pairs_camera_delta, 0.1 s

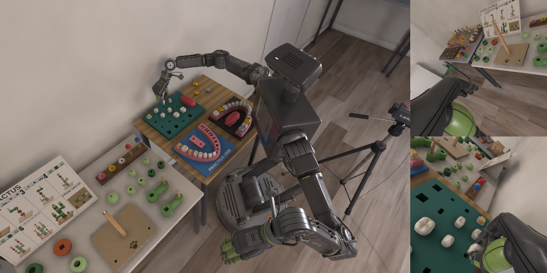R -255 -218 1465, -1 61 79, -64 60 -48, 3, tips 15 33 124, 16 60 125, 7 44 65, -10 41 58, -21 40 52. L 112 335 748, -1 61 80, 98 -14 11, 96, tips 15 12 123, 21 -106 124, 4 -106 125, -13 -107 122, -28 -104 102. Base. Camera 1124, 1 -61 -80

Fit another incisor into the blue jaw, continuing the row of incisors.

R: position x=+25 y=+7 z=-34 rotation rx=+0.1 ry=-5.3 rz=-7.2 grip=-3 thumb thumb_x=+1 thumb_y=+7 thumb_z=-2 index index_x=+1 index_y=-7 index_z=-2 middle middle_x=+0 middle_y=+0 middle_z=-1 ring ring_x=-1 ring_y=+1 ring_z=-1 little little_x=+0 little_y=+0 little_z=+0 | L: position x=+0 y=+0 z=+0 rotation rx=+0.0 ry=-0.1 rz=+0.0 | base forward=+0 left=+0 turn_left=+0.0
